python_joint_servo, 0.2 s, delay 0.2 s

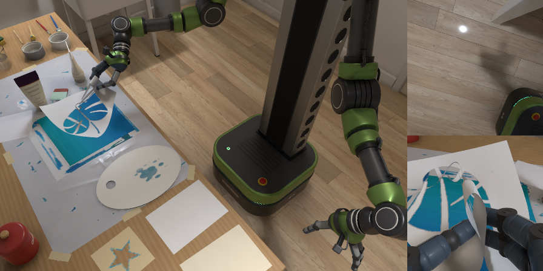R joints 24 12 79 64 -80 18, 677 -306 126, 88 15 -46, 23 -96 13, 0, tips 0 -8 142, 12 9 145, -12 10 144. L joints 54 25 61 34 -109 51, 431 591 27, 9 2 -100, 21 -98 0, 126, tips 0 75 145, 12 -74 147, -12 -74 147. Torso joints 648. Camera 912 640 918, -38 -51 -77, -79 61 -1
right.servo_j([0.423, 0.205, 1.380, 1.117, -1.400, 0.313])
right.gripper.move(0.000)
right.move_thumb(0.000, -0.008, 0.142)
right.move_index(0.012, 0.009, 0.145)
right.move_middle(-0.012, 0.010, 0.144)
left.servo_j([0.945, 0.444, 1.072, 0.592, -1.906, 0.893])
left.gripper.move(0.126)
left.move_thumb(0.000, 0.075, 0.145)
left.move_index(0.012, -0.074, 0.147)
left.move_middle(-0.012, -0.074, 0.147)
torso.move(0.648)

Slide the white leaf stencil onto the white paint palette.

right.servo_j([0.360, 0.298, 1.561, 1.022, -1.517, 0.644])
right.gripper.move(0.006)
right.move_thumb(0.000, -0.012, 0.145)
right.move_index(0.012, 0.010, 0.146)
right.move_middle(-0.012, 0.012, 0.146)
